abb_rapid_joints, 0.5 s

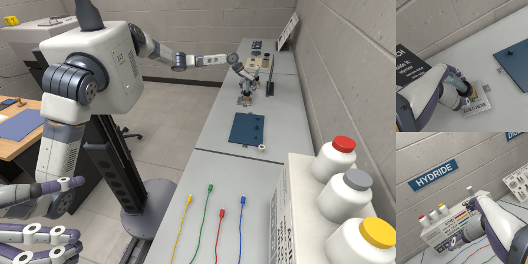R joints -20 28 96 129 91 -81 46, 262 -539 1272, 82 45 -35, 54 -82 21, 96, tips 15 -12 123, 21 106 124, 4 106 125, -13 107 122, -28 104 102. L joints 33 46 -21 68 66 -58 -10, 637 427 922, -2 -20 -98, -99 11 -1, 40, tips 16 -19 124, 24 -74 126, 6 -74 125, -10 -43 56, -22 -42 51. Torso joints 799. Base. Camera 464 -655 1513, -11 75 -65, 99 9 -6
T_ROB_R: MoveAbsJ [-19.7,28.2,95.5,128.6,90.7,-81.3,46.5], vmax, fine, tool0;
T_ROB_R: g_MoveTo 96.0;
T_ROB_R: Set_thumb [14.9,-12.0,123.1];
T_ROB_R: Set_index [21.1,105.6,124.2];
T_ROB_R: Set_middle [3.9,106.3,125.3];
T_ROB_R: Set_ring [-12.5,106.7,121.6];
T_ROB_R: Set_little [-28.1,104.4,102.2];
T_ROB_L: MoveAbsJ [33.0,45.6,-20.7,67.7,66.0,-57.7,-9.6], vmax, fine, tool0;
T_ROB_L: g_MoveTo 40.1;
T_ROB_L: Set_thumb [16.4,-18.6,124.4];
T_ROB_L: Set_index [24.5,-73.8,125.6];
T_ROB_L: Set_middle [6.5,-73.6,125.4];
T_ROB_L: Set_ring [-10.1,-43.3,55.7];
T_ROB_L: Set_little [-21.9,-41.5,51.1];
Set_torso [799.2];
Set_base [0.0,0.0,0.0];

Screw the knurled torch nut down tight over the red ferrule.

T_ROB_L: MoveAbsJ [23.2,44.2,-14.8,80.1,41.3,-54.2,39.7], vmax, fine, tool0;
T_ROB_L: g_MoveTo 49.2;
T_ROB_L: Set_thumb [15.5,-14.0,124.3];
T_ROB_L: Set_index [23.5,-78.8,125.6];
T_ROB_L: Set_middle [6.5,-79.7,125.4];
T_ROB_L: Set_ring [-10.0,-40.8,63.0];
T_ROB_L: Set_little [-21.4,-39.9,55.7];
